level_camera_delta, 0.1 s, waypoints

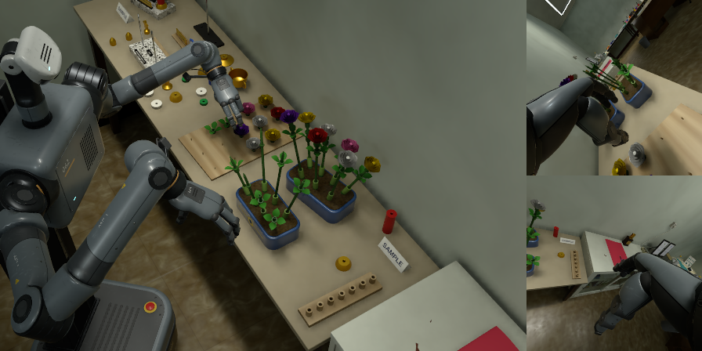R -109 1073 790, 0 100 0, 98 0 -19, 96, tips 17 -13 122, 29 106 123, 6 107 125, -18 107 121. L -85 1387 1438, 30 93 -19, -37 30 88, 61, tips 17 -9 124, 27 -85 125, 6 -86 125, -13 -40 67. Base. Camera 2333, 1 76 65, 100 -1 0

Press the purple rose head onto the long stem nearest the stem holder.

R500501500 L499513524498491502501t500500500i500501500m500501500r500500501 B500500500
